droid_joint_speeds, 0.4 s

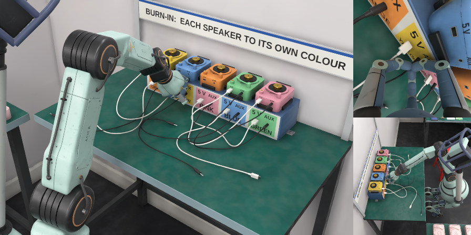R joints -13 5 104 -32 22 100, 605 87 47, 63 -2 -77, 35 -88 31, 0, tips 0 -9 133, 5 3 131, -8 4 133. Torso joints 11. Base. Camera -481 -704 828, 67 50 -54, 60 -80 1

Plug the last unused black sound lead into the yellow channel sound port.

[0.00, 0.02, -0.04, 0.03, 0.01, -0.03, 0.98, 0.000, 0.000, 0.000, 0.000, 0.000, 0.000, 0.000, 0.000, 0.000, 0.000, 0.000, 0.000, 0.000]
